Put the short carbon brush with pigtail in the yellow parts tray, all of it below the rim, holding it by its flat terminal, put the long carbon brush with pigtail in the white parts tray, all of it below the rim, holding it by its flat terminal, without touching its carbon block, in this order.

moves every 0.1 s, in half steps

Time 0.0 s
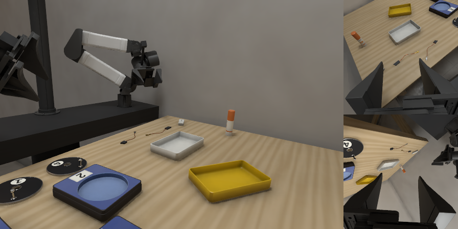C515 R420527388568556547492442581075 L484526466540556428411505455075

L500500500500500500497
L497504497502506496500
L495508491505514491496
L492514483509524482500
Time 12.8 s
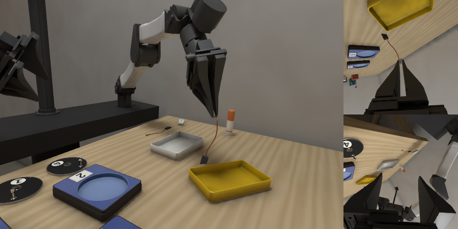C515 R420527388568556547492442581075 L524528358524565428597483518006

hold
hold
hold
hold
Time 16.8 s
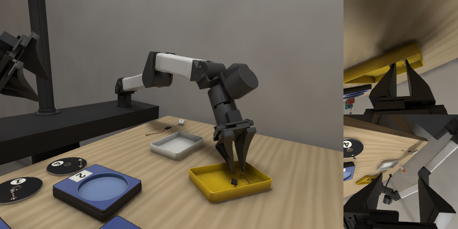C515 R420527388568556547492442581075 L543564366523576439597483515020

L482400538496512498503
L469394551494518499500
L450412566496522501504
L436448577498526504500
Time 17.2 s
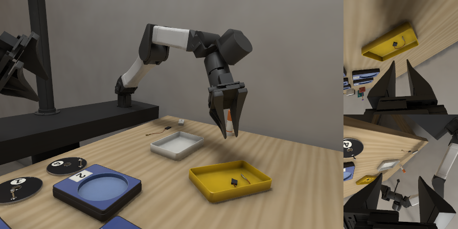C515 R420527388568556547492442581075 L536548377515576437599485504024

L428482583502528506500
L423502590506532508500
L419510594506534508503
L417506595506534508500
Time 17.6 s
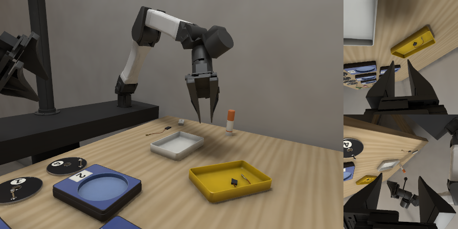C515 R420527388568556547492442581075 L522546393498578437598489483027

L414502595508534507500
L416498591507534505500
L416502593507534505504
L420504595508532507500
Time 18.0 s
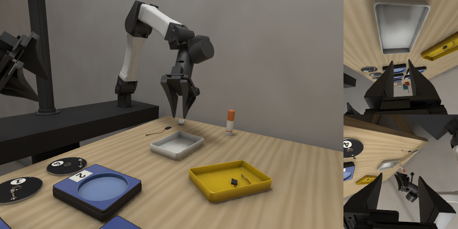C515 R420527388568556547492442581075 L505546411481580444592494460031

L420508595509528505500
L421516590508526504500
L422526578505522503500
L440540553503516500500
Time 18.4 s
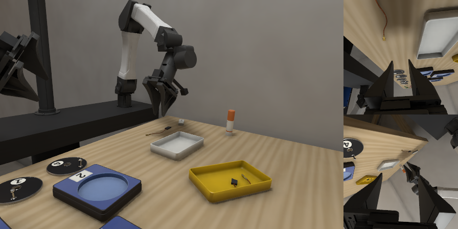C515 R420527388568556547492442581075 L490550428469583453583499444031

L460552533503512500500
L473552514
L485540504
L494526499
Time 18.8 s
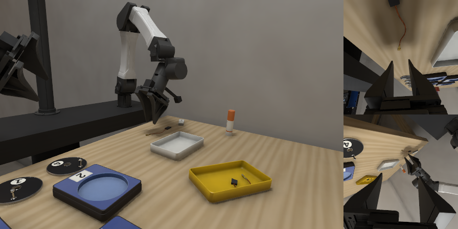C515 R420527388568556547492442581075 L484559433467583455580500440031

L497514500
hold
hold
L489516496501502502500
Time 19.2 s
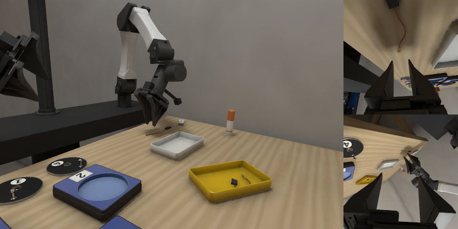C515 R420527388568556547492442581075 L484560432467583455580499440031

L481530489501502504500
L481538489502502506500
L488538492
L493532495
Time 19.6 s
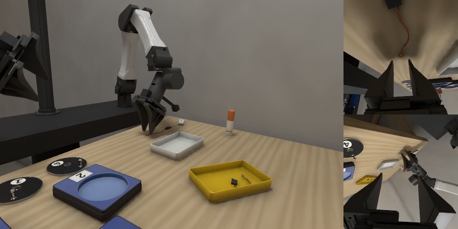C515 R420527388568556547492442581075 L481567430465583456579502439031

L494526499501500502500
L496520501
L498516501
L498516501501500502469
hold
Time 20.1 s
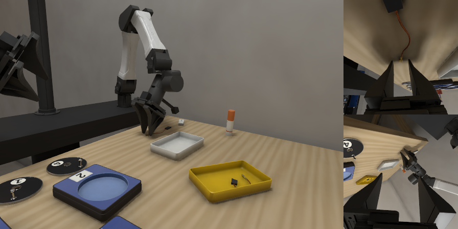C515 R420527388568556547492442581075 L481568430465583456580502439031

hold
L494516505
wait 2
L497498505
L499478506
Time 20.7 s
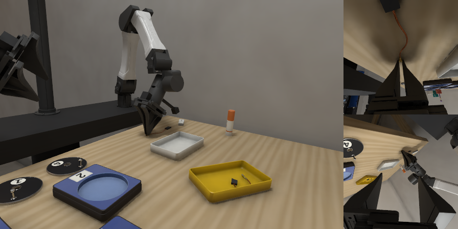C515 R420527388568556547492442581075 L481568430465582456580501440006

L503446503501498502500
L512414496496492498500
L519392492493484495500
L518386493493480495500
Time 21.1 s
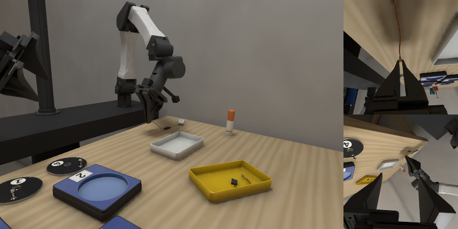C515 R420527388568556547492442581075 L483554430467582454583501444006

L516386497495474497500
L522388495495470497500
L541402477495468497500
L559422458493470495500
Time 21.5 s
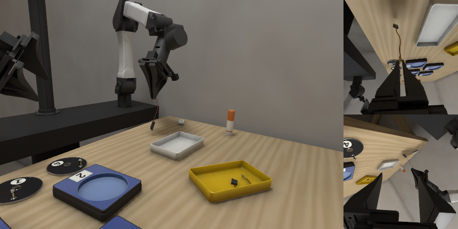C515 R420527388568556547492442581075 L488533428478581445592497460006

L570454444495472494500
L575484440496474495500
L572502442499480498500
L564504449499486498500
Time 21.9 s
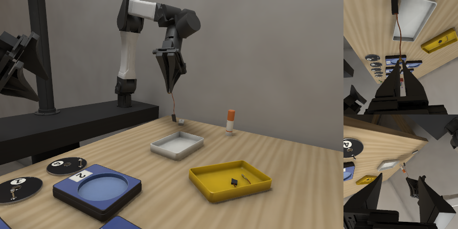C515 R420527388568556547492442581075 L502527416491580440597494476006

L550502460499490498500
L539500471
L523500484
hold
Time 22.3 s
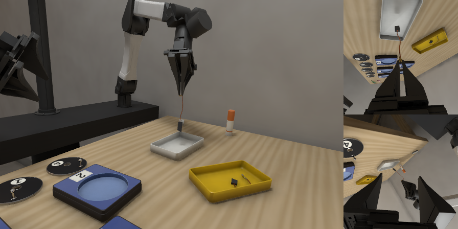C515 R420527388568556547492442581075 L509527410493579439598493480006

hold
hold
hold
hold
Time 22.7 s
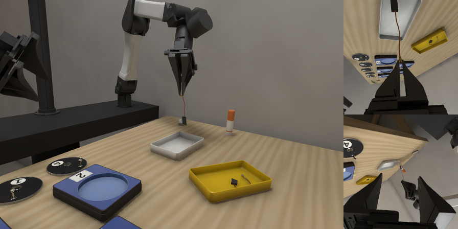C515 R420527388568556547492442581075 L509527410493579439598493480006

hold
hold
hold
hold
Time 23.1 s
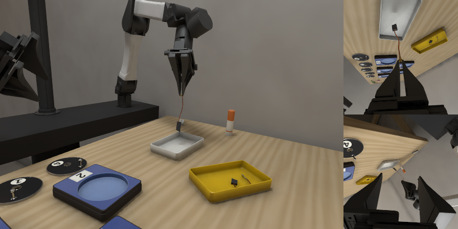C515 R420527388568556547492442581075 L509527410494579439598493480006

hold
hold
hold
hold
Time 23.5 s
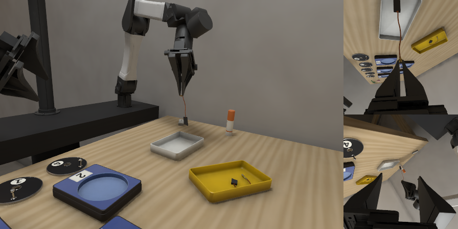C515 R420527388568556547492442581075 L509527410494579439598493480006

hold
hold
hold
hold
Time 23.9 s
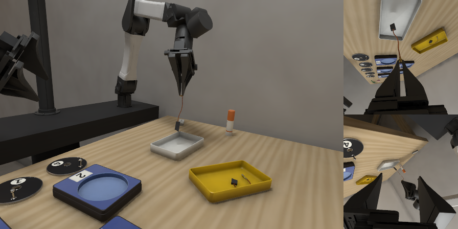C515 R420527388568556547492442581075 L509527410494579439598493480006

hold
hold
hold
hold
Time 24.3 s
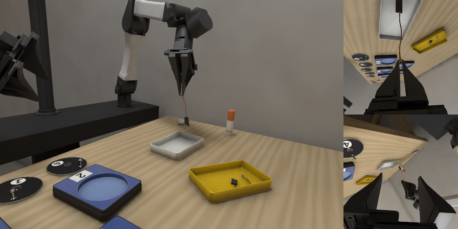C515 R420527388568556547492442581075 L509527410494579439598493480006

hold
hold
hold
hold
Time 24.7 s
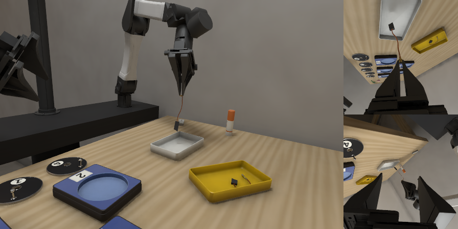C515 R420527388568556547492442581075 L509527410494579439598493480006

hold
hold
hold
hold
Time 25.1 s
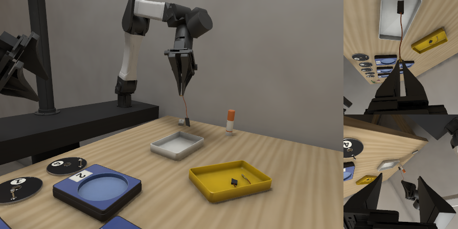C515 R420527388568556547492442581075 L509527410494579439598493480006

hold
hold
hold
hold
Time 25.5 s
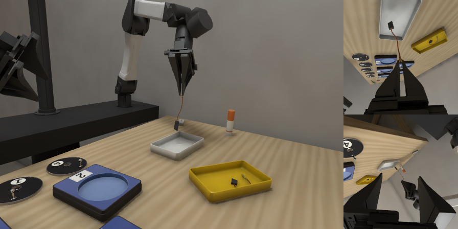C515 R420527388568556547492442581075 L509527410494579439598493480006

L494508489
L486516480502498499500
L488538482
L492560486501498502500
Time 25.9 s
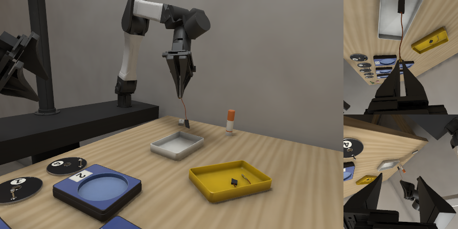C515 R420527388568556547492442581075 L507530407495579439598492481006

L497574487
L501572479503498500500
L500566464
L497558451500496500500
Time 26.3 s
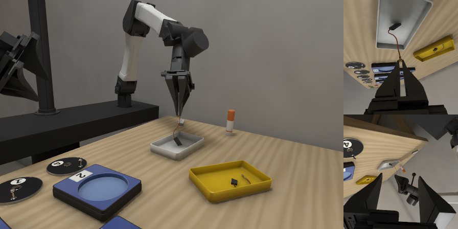C515 R420527388568556547492442581075 L507543403495580440598493482006

L494558451
L495562455
L497568464503498500500
L497568474
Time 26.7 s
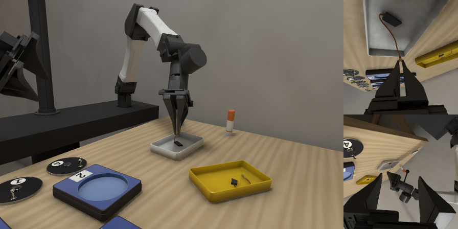C515 R420527388568556547492442581075 L506555394495580440598493483006

L499554486
L499544493
L499536498
L498532501
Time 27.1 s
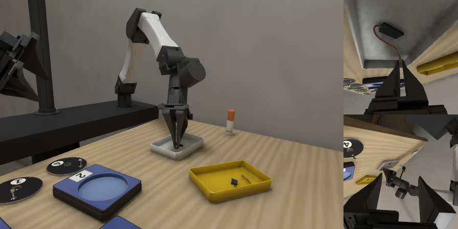C515 R420527388568556547492442581075 L506563392496580440598493484006

hold
L498514501
hold
L497508500
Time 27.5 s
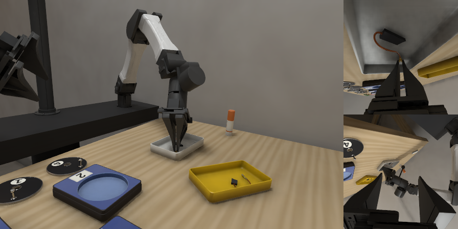C515 R420527388568556547492442581075 L506565392496580440598493484006

L498506501501500502514
hold
hold
hold
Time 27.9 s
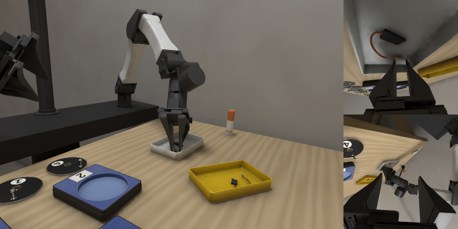C515 R420527388568556547492442581075 L506565392496580440598493484020

L498502501
L499484506
L498460514501498502503
L496426524500496500500
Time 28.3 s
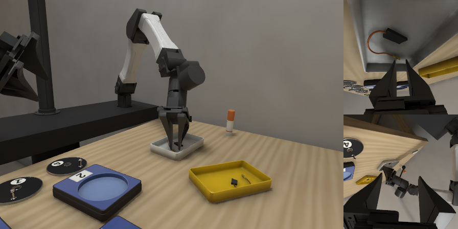C515 R420527388568556547492442581075 L506564393495580441598494484020

L494402533497490500522
L484394544497480500500
L471404554498472501514
L465426562500470503500
